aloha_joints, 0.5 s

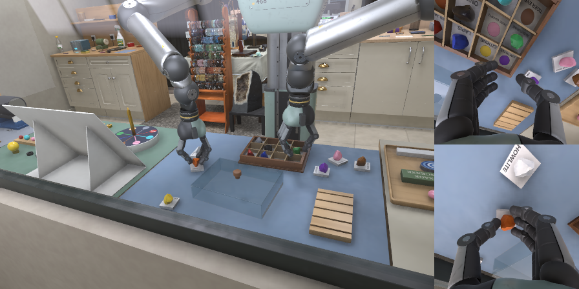R joints 75 38 -112 99 -61 -17 17, 455 -205 839, 0 -1 -100, -67 74 -1, 23, tips 0 -19 145, 23 14 146, 0 21 148, -23 14 146. L joints 75 30 -110 116 -70 -23 106, 363 116 875, -1 -1 -100, -39 92 0, 33, tips 0 26 145, 23 -24 146, 0 -25 147, -23 -23 146. Torso joints 858. Base. Camera 1168 245 1310, -80 -40 -45, -41 91 -9
[1.307, 0.528, -1.919, 2.017, -1.218, -0.404, 1.858, 0.26, 0.000, 0.026, 0.145, 0.023, -0.024, 0.146, 0.000, -0.025, 0.147, -0.023, -0.023, 0.146, 1.315, 0.663, -1.949, 1.727, -1.073, -0.288, 0.297, 0.18, 0.000, -0.019, 0.145, 0.023, 0.014, 0.146, 0.000, 0.021, 0.148, -0.023, 0.014, 0.146, 0.858, 0.000, 0.000, 0.000]

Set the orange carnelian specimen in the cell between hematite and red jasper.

[1.270, 0.788, -1.899, 2.058, -1.162, -0.433, 2.234, 0.26, 0.000, 0.025, 0.145, 0.023, -0.023, 0.146, 0.000, -0.024, 0.147, -0.023, -0.023, 0.146, 1.344, 0.678, -1.934, 1.766, -1.110, -0.276, 0.323, 0.06, 0.000, -0.013, 0.142, 0.023, 0.013, 0.146, 0.000, 0.011, 0.145, -0.023, 0.013, 0.146, 0.857, 0.000, 0.000, 0.000]
